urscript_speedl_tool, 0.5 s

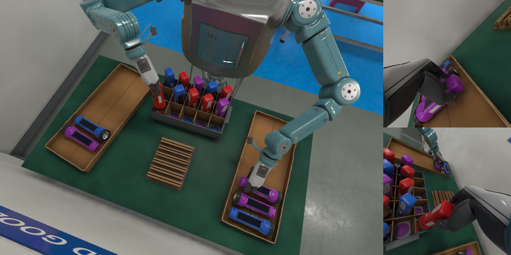R -113 620 414, 2 100 6, 45 5 -89, 22, tips 16 22 124, 15 72 125, 6 45 63. L 267 811 86, -7 98 -17, 38 19 91, 24, tips 16 -19 124, 15 -72 125, 6 -43 70. Base. Camera 1642, 4 93 38, 100 -5 0

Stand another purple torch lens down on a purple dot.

speedl(in_tool([-0.008, 0.007, 0.135, 0.00, 0.00, 0.00]), a=5) # right
rq_move(237) # right
set_thumb([0.000, 0.000, 0.000]) # right
set_index([0.000, 0.000, 0.000]) # right
set_middle([0.000, 0.000, 0.000]) # right
speedl(in_tool([-0.011, -0.029, -0.150, -0.17, 0.00, 0.01]), a=5) # left
rq_move(233) # left
set_thumb([-0.001, -0.002, 0.001]) # left
set_index([0.000, 0.000, 0.000]) # left
set_middle([0.000, 0.000, -0.002]) # left
set_base([0.000, 0.000, 0.000])
